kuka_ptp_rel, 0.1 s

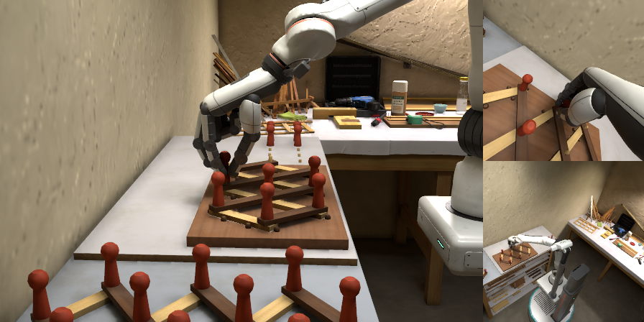R joints -25 5 109 -43 38 38, 630 211 84, 7 -3 -100, 100 0 7, 3, tips 21 54 176, 34 75 178, 9 81 178, -15 61 79, -31 59 72. Torso joints 402. Base. Camera 543 1243 363, 5 -97 -25, -100 -5 -1

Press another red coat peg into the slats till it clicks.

GRIP(0.0)
